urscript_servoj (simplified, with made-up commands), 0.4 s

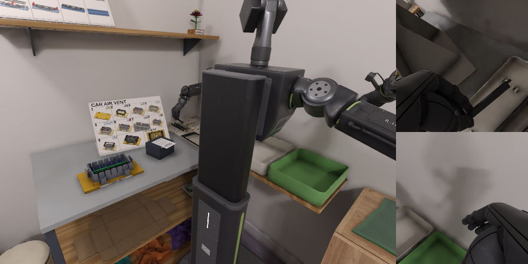R joints -40 68 66 140 106 -73 36, 325 -268 359, -11 51 -85, 98 18 -2, 81, tips 13 -10 103, 18 89 104, 3 90 105, -11 90 102, -24 88 86. L joints 77 26 111 71 -112 -61 79, 245 683 95, 16 2 -99, 96 -23 15, 0, tips 12 -34 105, 20 -47 105, 6 -46 106, -8 -35 52, -18 -34 47. Torso joints 784. Base. Camera -626 -366 578, 66 64 -40, 70 -71 4
right: servoj([-0.6907, 1.1802, 1.1444, 2.4517, 1.8503, -1.2688, 0.6197])
right: rq_move(0)
right: set_thumb([0.013, -0.010, 0.103])
right: set_index([0.018, 0.089, 0.104])
right: set_middle([0.003, 0.090, 0.105])
right: set_ring([-0.011, 0.090, 0.102])
right: set_little([-0.024, 0.088, 0.086])
left: servoj([1.3511, 0.4515, 1.9331, 1.2441, -1.9571, -1.0618, 1.3803])
left: rq_move(254)
left: set_thumb([0.012, -0.034, 0.105])
left: set_index([0.020, -0.047, 0.105])
left: set_middle([0.006, -0.046, 0.106])
left: set_ring([-0.008, -0.035, 0.052])
left: set_little([-0.018, -0.034, 0.047])
set_torso([0.784])
set_base([0.000, 0.000, 0.0000])

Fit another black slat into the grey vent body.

right: servoj([-0.6926, 1.1758, 1.1417, 2.4533, 1.8475, -1.2667, 0.6166])
left: servoj([1.5546, 0.3010, 1.9227, 1.5700, -1.9153, -0.8795, 0.8762])
left: rq_move(255)
left: set_thumb([0.012, -0.037, 0.104])
left: set_index([0.019, -0.045, 0.105])
left: set_middle([0.006, -0.044, 0.105])
set_torso([0.786])
set_base([0.000, 0.000, -0.0003])
